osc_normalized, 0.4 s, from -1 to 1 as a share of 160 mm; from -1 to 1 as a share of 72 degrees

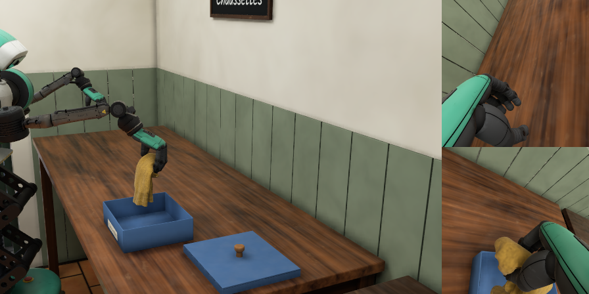R 689 -438 165, 0 0 -100, 100 -9 0, 4, tips 16 31 125, 22 51 126, 4 50 126, -13 48 122, -27 49 110. L 369 468 151, 0 1 -100, -86 51 1, 33, tips 15 -23 124, 21 -71 126, 4 -70 125, -13 -71 122, -28 -73 109. Base. Camera 753 -1989 661, 9 96 -27, 100 -9 1

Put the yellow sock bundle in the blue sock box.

[-0.040, -0.162, -0.410, 0.000, 0.000, 0.000, 1.00, 0.000, 0.000, 0.000, 0.000, 0.000, 0.000, 0.000, 0.000, 0.000, 0.000, 0.000, 0.000, 0.000, 0.000, 0.000, 0.000, 0.000, 0.000, 0.000, 0.000, 0.000, 0.31, 0.000, 0.000, 0.000, 0.000, 0.000, 0.000, 0.000, 0.000, 0.000, 0.000, 0.000, 0.000, 0.000, 0.000, 0.000, 0.000, 0.000, 0.000]
